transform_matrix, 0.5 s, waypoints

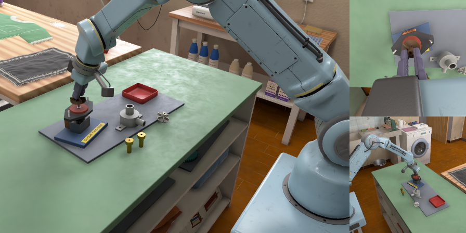R 710 95 141, 36 5 -93, 14 -99 0, 11. Base. Camera 72 658 586, 43 -74 -52, -84 -54 9
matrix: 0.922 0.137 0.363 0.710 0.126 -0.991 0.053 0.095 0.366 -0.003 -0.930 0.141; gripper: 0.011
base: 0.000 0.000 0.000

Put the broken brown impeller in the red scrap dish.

matrix: 0.928 -0.069 0.366 0.714 -0.065 -0.998 -0.023 -0.054 0.366 -0.003 -0.930 0.134; gripper: 0.000
